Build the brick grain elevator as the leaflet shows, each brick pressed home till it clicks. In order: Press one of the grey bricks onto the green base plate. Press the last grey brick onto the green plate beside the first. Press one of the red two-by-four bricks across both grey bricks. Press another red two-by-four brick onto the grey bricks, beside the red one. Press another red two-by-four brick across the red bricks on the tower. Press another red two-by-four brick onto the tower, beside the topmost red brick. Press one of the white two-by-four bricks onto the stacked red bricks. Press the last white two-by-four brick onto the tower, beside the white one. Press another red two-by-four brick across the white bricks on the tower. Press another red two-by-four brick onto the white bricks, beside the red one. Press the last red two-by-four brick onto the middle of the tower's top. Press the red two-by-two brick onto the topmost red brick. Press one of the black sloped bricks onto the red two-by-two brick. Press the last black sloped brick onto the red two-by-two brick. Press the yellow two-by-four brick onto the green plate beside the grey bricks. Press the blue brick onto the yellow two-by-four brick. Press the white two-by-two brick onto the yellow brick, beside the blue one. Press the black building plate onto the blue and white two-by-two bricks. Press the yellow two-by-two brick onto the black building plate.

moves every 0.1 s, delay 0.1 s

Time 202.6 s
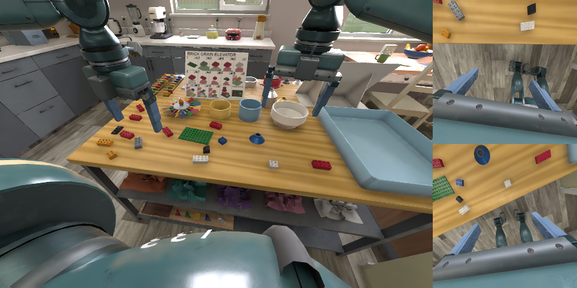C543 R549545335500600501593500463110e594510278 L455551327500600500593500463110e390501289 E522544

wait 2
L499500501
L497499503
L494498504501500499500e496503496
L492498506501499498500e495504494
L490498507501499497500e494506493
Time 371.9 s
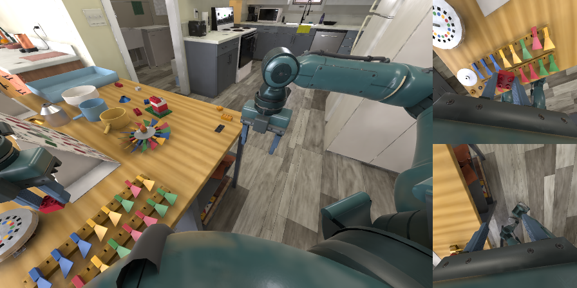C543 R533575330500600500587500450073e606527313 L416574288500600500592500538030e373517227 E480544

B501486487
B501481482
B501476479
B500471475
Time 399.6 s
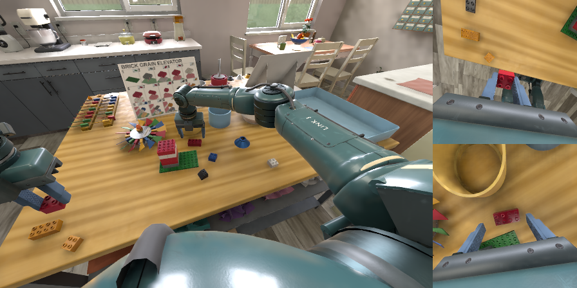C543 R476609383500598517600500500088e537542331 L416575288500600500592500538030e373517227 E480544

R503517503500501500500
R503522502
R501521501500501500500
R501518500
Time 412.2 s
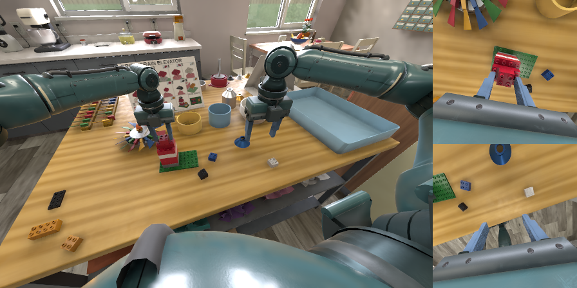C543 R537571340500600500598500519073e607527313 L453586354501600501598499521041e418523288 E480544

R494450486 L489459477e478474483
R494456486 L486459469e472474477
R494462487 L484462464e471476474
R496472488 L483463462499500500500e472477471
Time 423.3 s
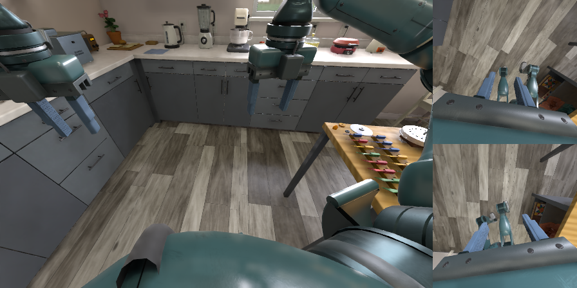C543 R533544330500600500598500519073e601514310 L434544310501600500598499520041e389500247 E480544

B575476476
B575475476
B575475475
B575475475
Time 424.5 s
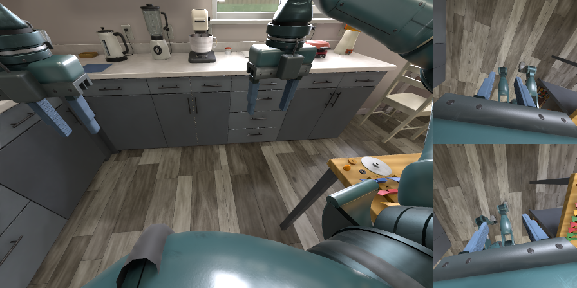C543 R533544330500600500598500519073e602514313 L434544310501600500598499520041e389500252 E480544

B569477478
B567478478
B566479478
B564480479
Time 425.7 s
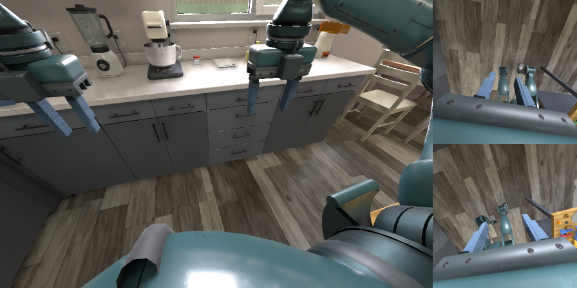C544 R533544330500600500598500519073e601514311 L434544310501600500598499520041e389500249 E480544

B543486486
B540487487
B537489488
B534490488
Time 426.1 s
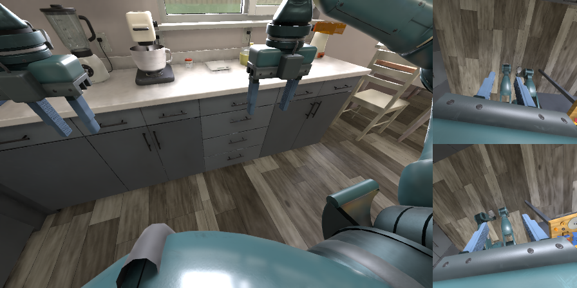C543 R533544330500600500598500519073e601514312 L434544310501600500598500520041e388500250 E480544

B531490489
B528491491
B525492492
B521494493
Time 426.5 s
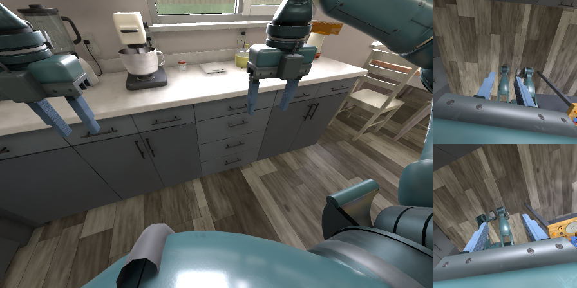C544 R533544330500600500598500519073e601514312 L434544310501600500598500520041e388500251 E480544

B518495494
B515495495
B512496496
B508497498
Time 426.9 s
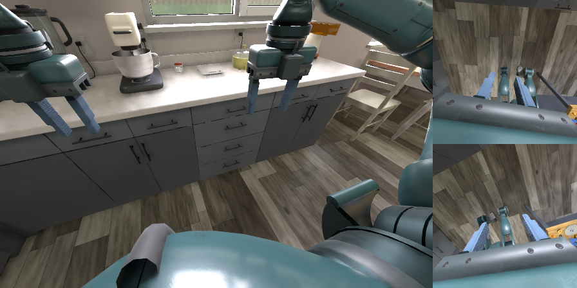C543 R533544330500600500598500519073e602514313 L434544310501600500598499520041e389500252 E480544

B504499499
hold
hold
hold
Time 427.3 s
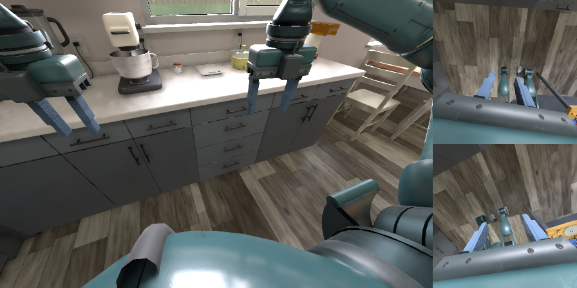C543 R533544330500600500598500519073e602514313 L434544310501600500598499520041e389500253 E480544

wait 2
B503499497
B508497490
B516493482
B524490474
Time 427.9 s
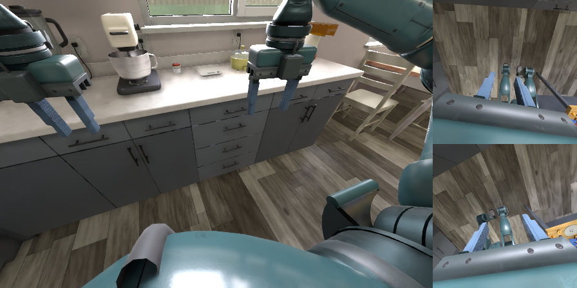C543 R533543330500600500598500519073e602514314 L434544310501600500598499520041e389500253 E480544

B531487465
B537484457
B542481451
B548479445
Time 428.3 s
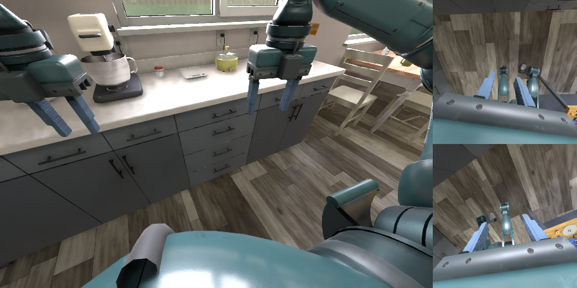C543 R533544330500600500598500519073e602514314 L434544310501600500598499520041e389500253 E480544

B552476439
B557474434
B560472430
B563470426
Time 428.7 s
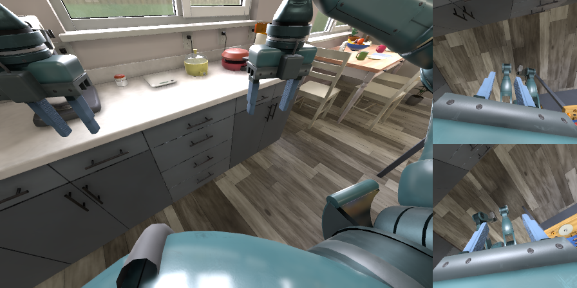C543 R533544330500600500598500519073e602514313 L434544310501600500598499520041e389500253 E480544

B565469424
B566469423
B566469422
B566469422
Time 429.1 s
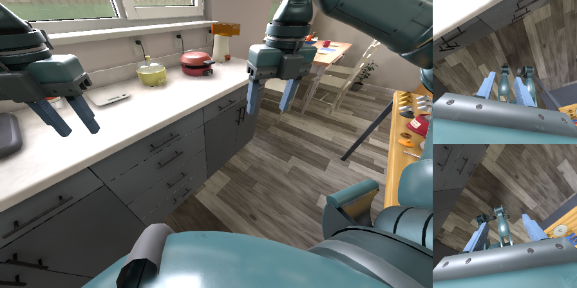C543 R533544330500600500598500519073e604514315 L434544310501600500598499520041e390500260 E480544

B565469424
B564470426
B561471429
B557473433
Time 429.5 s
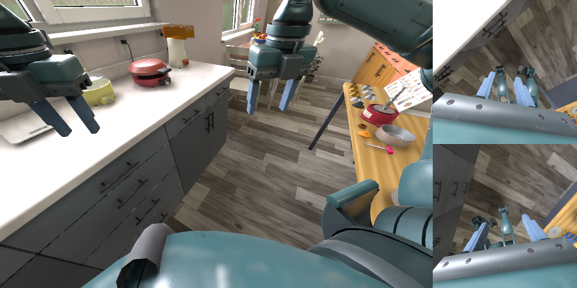C544 R533544330500600500598500519073e602514313 L434544310501600500598499520041e389500252 E480544

B553475438
B549478443
B544481449
B538484456
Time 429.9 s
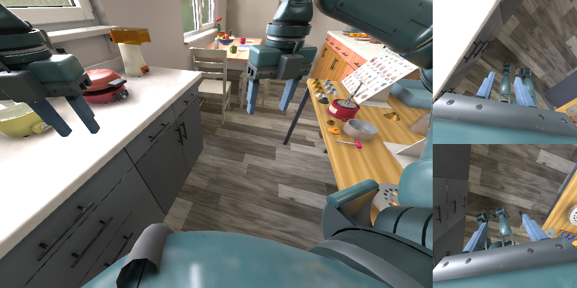C544 R533544330500600500598500519073e602514313 L434544310501600500598500520041e389500252 E480544

B531486463
B525489471
B518493480
B511496488
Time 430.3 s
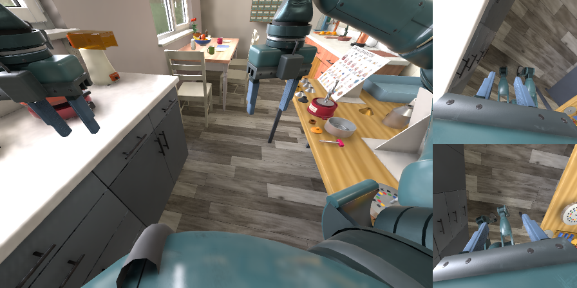C544 R533544330500600500598500519073e602514313 L434544310500600500598500520041e388500252 E480544

B505498495
B508495499
B519489500
B533481500
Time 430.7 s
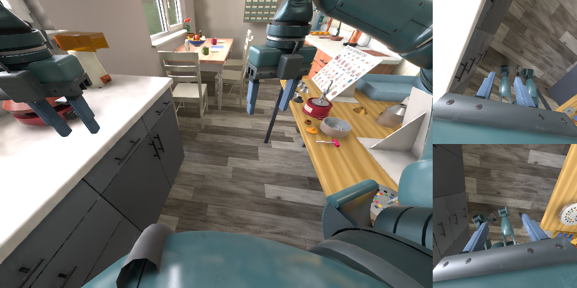C543 R533544330500600500598500519073e602514314 L434544310501600500598500520041e389500253 E480544

B544475499
B551471499
B554470499
B554470499
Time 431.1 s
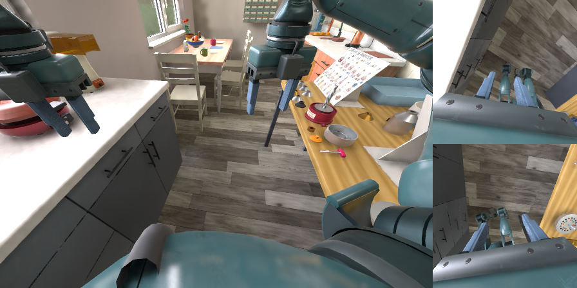C543 R533544330500600500598500519073e602514317 L434544310501600500598499520041e389500256 E480544

B550472499
B543475499
B532481499
B520489499
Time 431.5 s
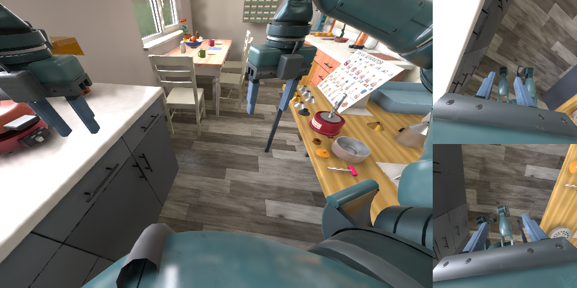C544 R533544330500600500598500519073e602514313 L434544310501600500598500520041e388500252 E480544

hold
hold
hold
hold
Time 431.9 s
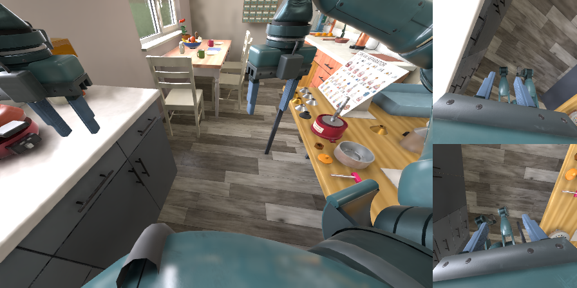C544 R533544330500600500598500519073e602514313 L434544310501600500598499520041e389500252 E480544

hold
hold
hold
hold
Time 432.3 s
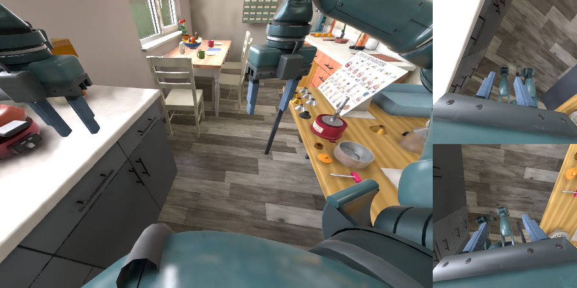C543 R533544330500600500598500519073e602514313 L434544310501600500598499520041e388500252 E480544

B504499498
B510496494
B518493489
B526491484
B533489480
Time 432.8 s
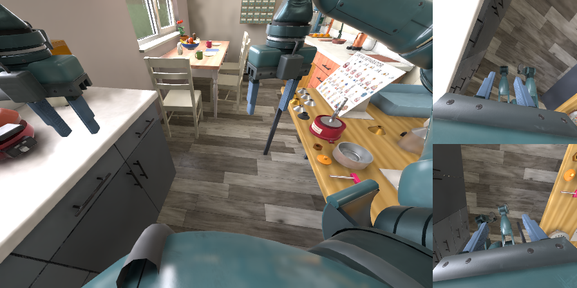C543 R533544330500600500598500519073e602514314 L434544310501600500598499520041e389500253 E480544

B539486477
B545483473
B550481470
B555479467
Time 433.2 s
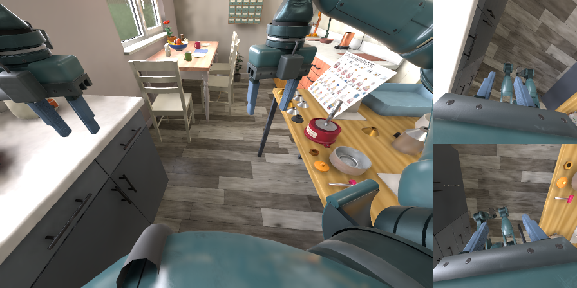C543 R533544330500600500598500519073e603514315 L434544310501600500598499520041e389500257 E480544

B559478465
B562476462
B565475460
B567474459
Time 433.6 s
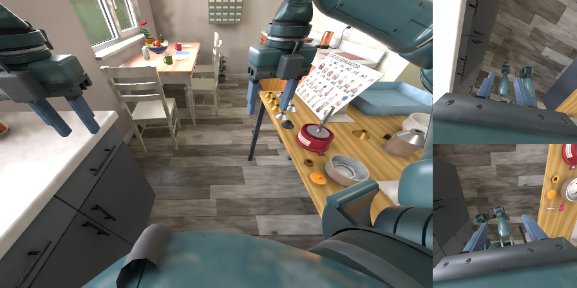C543 R533544330500600500598500519073e602514314 L434544310501600500598499520041e389500253 E480544

B568474459
B569473458
B568473458
B567474459
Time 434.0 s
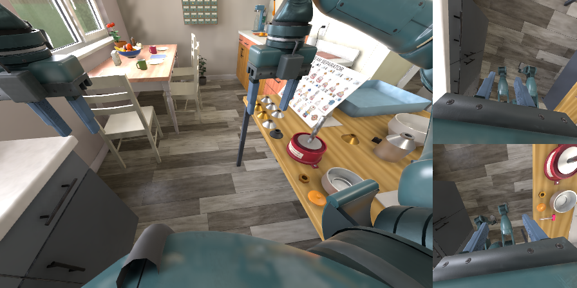C543 R533544330500600500598500519073e602514313 L434544310501600500598499520041e389500252 E480544

B566475460
B564476462
B560477464
B555479466
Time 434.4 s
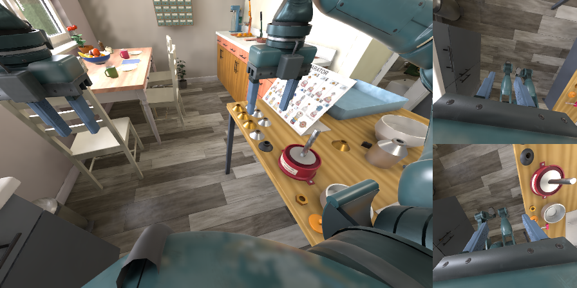C543 R533544330500600500598500519073e602514313 L434544310501600500598499520041e389500252 E480544

B551481469
B546483472
B540485476
B534487480
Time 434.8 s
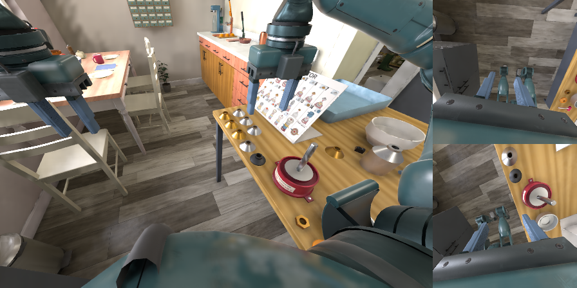C544 R533544330500600500598500519073e602514313 L434544310501600500598500520041e389500252 E480544

B527490484
B520493488
B513496492
hold
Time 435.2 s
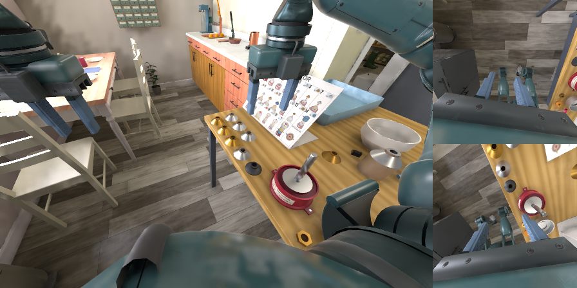C544 R533544330500600500598500519073e602514314 L434544310501600500598500520041e389500253 E480544

hold
hold
hold
hold
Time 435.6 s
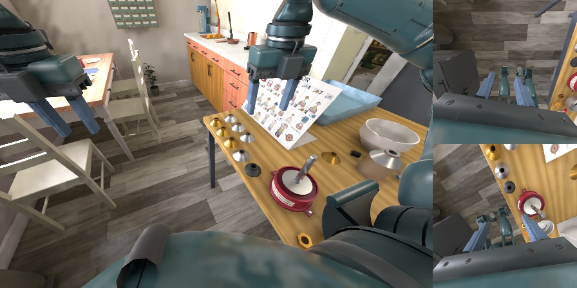C543 R533544330500600500598500519073e602514313 L434544310501600500598499520041e389500252 E480544

hold
B505495501
B514488502
B523480503
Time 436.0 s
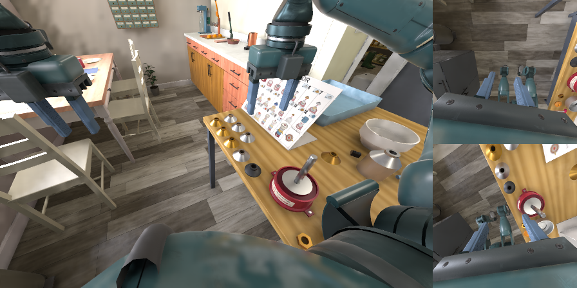C543 R533543330500600500598500519073e602514314 L434544310501600500598499520041e389500253 E480544

B527476503
B525477502
B517484502
hold
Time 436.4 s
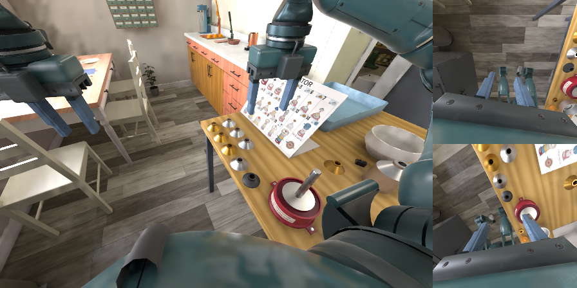C544 R533544330500600500598500519073e602514313 L434544310501600500598500520041e388500252 E480544

hold
hold
hold
hold
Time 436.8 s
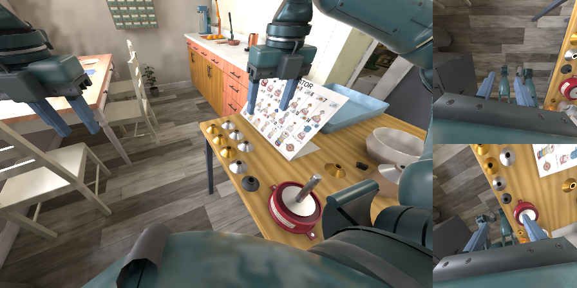C543 R533544330500600500598500519073e602514314 L434544310501600500598499520041e389500253 E480544

hold
hold
R500499500 L500499500
R500494500e500494500 L500494500e500494500
R500486500e500486500 L500486500e500486500
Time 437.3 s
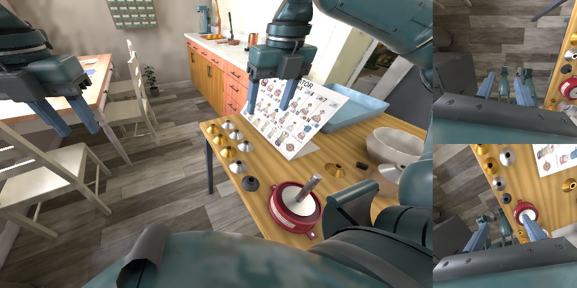C543 R533543330500600500598500519073e602514313 L434544310501600500598499520041e388500252 E480544

R500479500e500480500 L500479500e500480500
R500479500e500479500 L500478500e500479500
R500483500e500481500 L500483500e500481500
R500491500e501489500 L500491500e500489500
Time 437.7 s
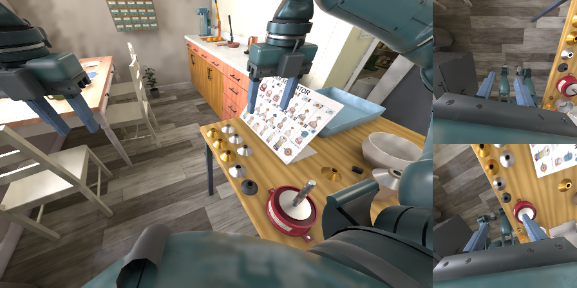C543 R533543330500600500598500519073e602515313 L434543310501600500598499520041e389501252 E480544

hold
hold
hold
hold
R510504501500502500483
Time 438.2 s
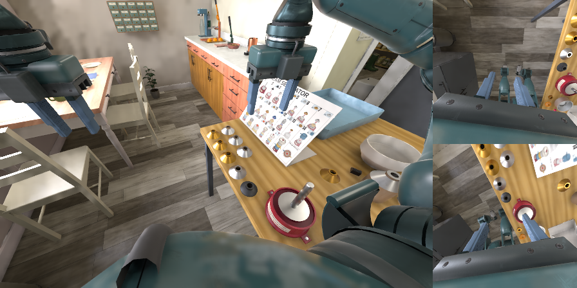C543 R533544330500600500598500519073e602514313 L434544310501600500598499520041e388500252 E480544

R523510503500505500500
R536517506500507500500
R545520507500509500500
R549522507500510500500
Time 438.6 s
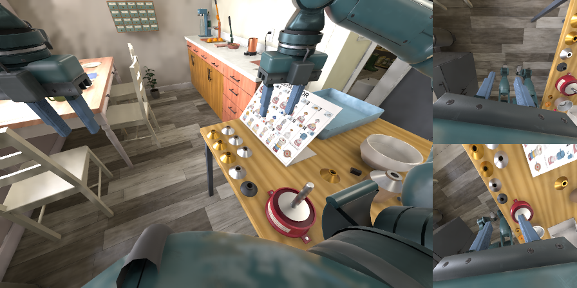C543 R540546331500600500599500515056e608519309 L434544310501600500598499520041e389500252 E480544

R550522507500510500500
R550522508500510499500
R550523508500510499500
R550523508500510500500
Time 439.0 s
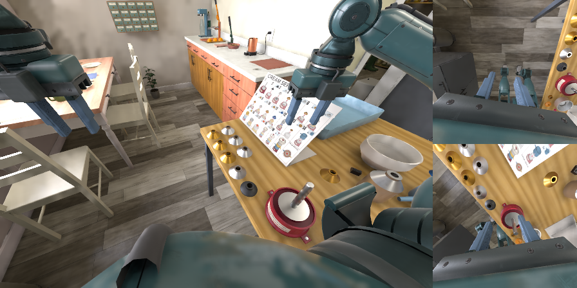C543 R560556334499600500600501501056e621529296 L434544310501600500598499520041e388500252 E480544

R551522508500510500500
R551522508500510499500
R550523508500510499500
R550523508501510499500e507513474
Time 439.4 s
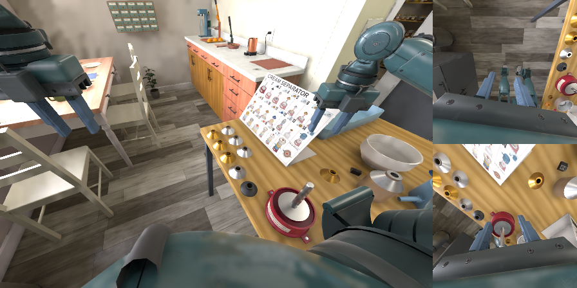C543 R584567338499600500599500484056e628537282 L434544310501600500598499520041e388500252 E480544

R550522508501510500500e505513479
R550522508500510500500e504509483
R550522508500510499500
R550523507500510499500
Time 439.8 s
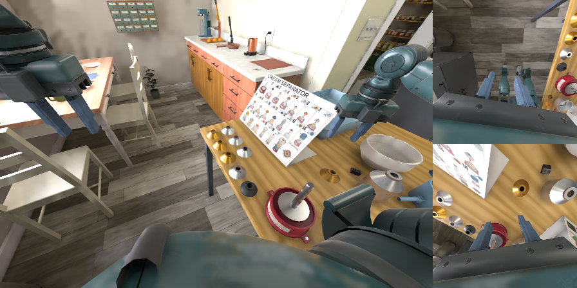C543 R605576341499600500595501470056e630541273 L434544310501600500598499520041e388500252 E480544

R550522508501510499500
R550522508501510499500
R550523508500510500500
R550523508500510500500
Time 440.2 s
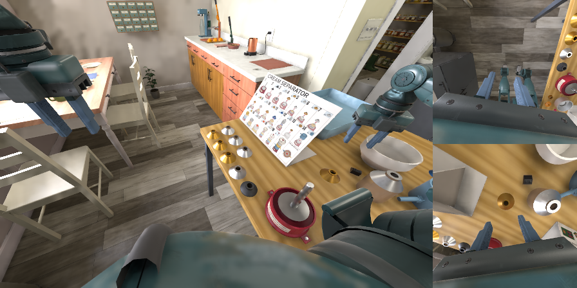C543 R626586344500600500590500456056e631542270 L434544310501600500598499520041e388500252 E480544

R549523508501510499500
R545528508501509499500
R538535507500508500500
R526540505500505499500
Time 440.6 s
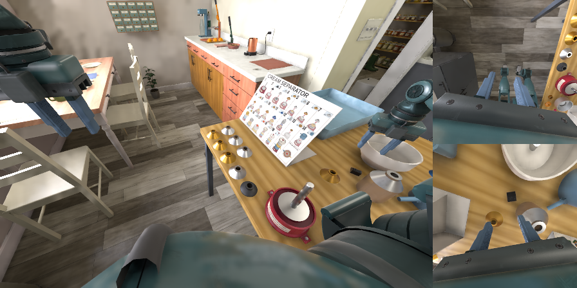C543 R647597347499600500583500444056e630540274 L434544310501600500598499520041e388500252 E480544

R514541504501503499500
R505534502
R501524501
R499515501
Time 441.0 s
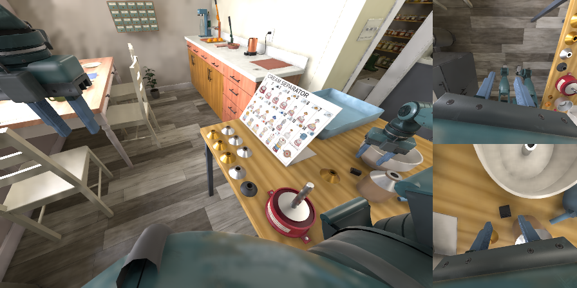C543 R655611348500600500580500439056e628539281 L434544310501600500598499520041e388500252 E480544

R499509501
R499504500
R500501500
hold
